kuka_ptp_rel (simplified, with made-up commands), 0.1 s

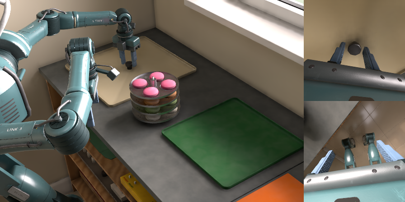R joints 100 16 -78 107 -77 101 -87, 353 0 994, 0 0 -100, 0 -100 0, 110. L joints 64 78 -72 60 -90 80 39, 405 639 794, 0 -1 -100, 85 -53 1, 46. Torso joints 309. Base. Camera 619 -1212 1824, -6 83 -55, 100 1 -9

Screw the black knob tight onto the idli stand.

L: PTP_REL {A1 -0.08, A2 -0.04, A3 -0.03, A4 -0.03, A5 0.03, A6 -0.11, A7 0.01}
